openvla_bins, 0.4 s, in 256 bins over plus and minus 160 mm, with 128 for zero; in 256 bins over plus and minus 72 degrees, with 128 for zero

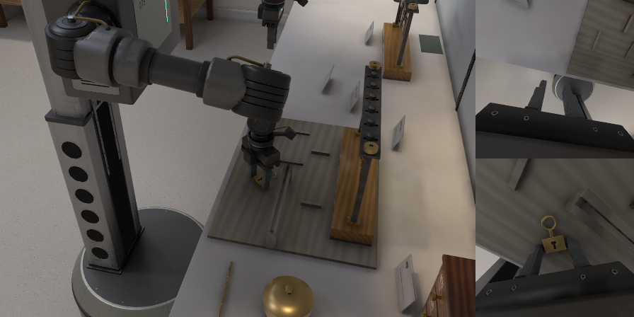R 59 55 1323, -1 77 64, 57 53 -63, 48. L 106 -362 1488, 0 77 64, -24 62 -75, 33. Base. Camera 1647, 1 -77 -64

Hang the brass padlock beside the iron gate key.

132 105 112 128 128 128 112 128 128 128 128 128 128 76 128 128 128
